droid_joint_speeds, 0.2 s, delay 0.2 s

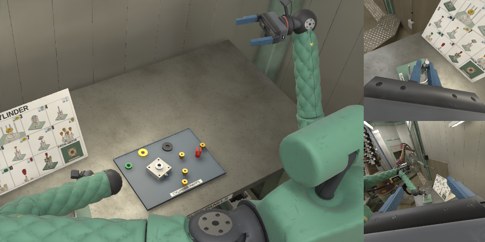R joints 42 18 1 111 -79 86 -24, 731 -159 681, 7 99 -7, 100 -8 -6, 110. L joints 73 66 -112 121 16 -92 -53, 647 486 174, 48 64 -60, 80 -60 0, 16. Torso joints 833. Base. Camera -383 644 1656, 60 -33 -73, -37 -92 12

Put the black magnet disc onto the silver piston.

[0.00, 0.00, 0.00, 0.00, 0.00, 0.00, 0.00, 0.00, 0.00, 0.00, 0.01, 0.06, 0.01, -0.06, 0.01, 0.68, 0.000, 0.000, 0.000, 0.00]
